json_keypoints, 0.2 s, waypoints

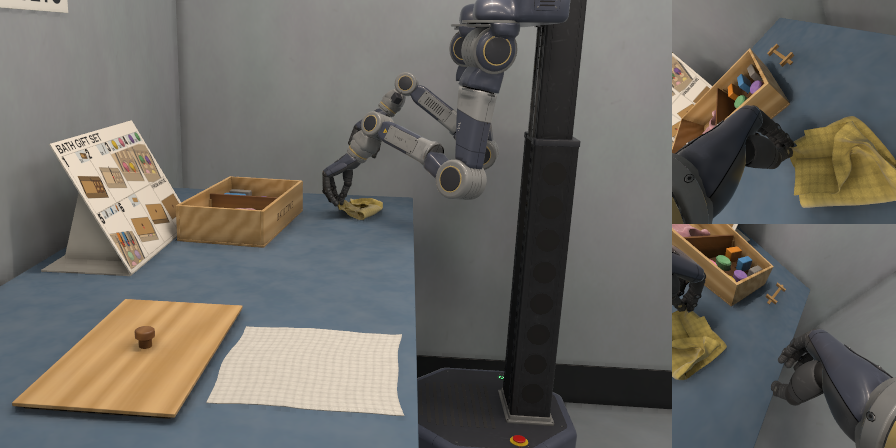R 374 -222 142, 0 5 -100, 100 1 0, 30, tips 15 24 124, 21 69 125, 4 69 125, -13 70 121, -28 72 109. L 434 4 47, -4 -2 -100, -99 16 3, 0, tips 14 -41 125, 21 -52 126, 5 -50 125, -12 -47 122, -28 -49 109. Base. Camera 268 1873 475, 9 -96 -26, -100 -10 2
{"right": {"points": [374.2, -227.1, 262.4, 348.8, -221.8, 142.6, 398.6, -221.4, 142.4], "thumb": [14.7, 24.2, 124.2], "index": [20.8, 68.9, 125.2], "middle": [4.1, 69.1, 125.1], "ring": [-12.9, 70.2, 121.2], "little": [-28.0, 71.9, 109.3]}, "left": {"points": [438.2, 6.4, 166.8, 424.2, 5.7, 47.2, 443.9, 2.5, 46.5], "thumb": [14.1, -41.1, 124.5], "index": [21.5, -52.0, 126.1], "middle": [5.3, -50.1, 124.9], "ring": [-12.3, -47.0, 122.0], "little": [-27.5, -49.3, 109.3]}, "base": [0.0, 0.0, 0.000]}

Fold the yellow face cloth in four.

{"right": {"points": [374.2, -227.1, 262.3, 348.8, -221.8, 142.5, 398.7, -221.4, 142.3], "thumb": [14.8, 24.2, 124.2], "index": [20.8, 68.3, 125.1], "middle": [4.1, 69.2, 125.1], "little": [-27.9, 72.1, 109.3]}, "left": {"points": [438.6, 7.2, 168.3, 424.5, 6.5, 48.7, 444.2, 3.3, 48.0], "thumb": [19.7, -76.7, 104.8], "index": [18.8, -29.6, 115.1], "middle": [5.1, -40.5, 119.7], "ring": [-12.3, -46.9, 122.0], "little": [-27.6, -49.2, 109.3]}, "base": [0.0, 0.1, 0.000]}
